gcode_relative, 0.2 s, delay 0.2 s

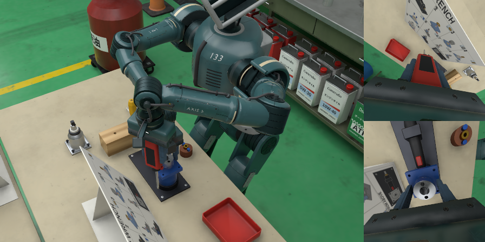R 367 137 122, 0 0 -100, -100 1 0, 60. L 488 299 372, -3 -1 -100, 49 -87 0, 42. Base. Camera 808 954 1163, -39 -62 -68, -85 53 -1

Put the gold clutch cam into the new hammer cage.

T1 G91 G1 X-19.5 Y-14.1 Z17.4 A0.0 B0.0 C0.0 S32.8
T2 G91 G1 X0.0 Y0.0 Z0.0 A0.0 B0.0 C0.0 S26.9
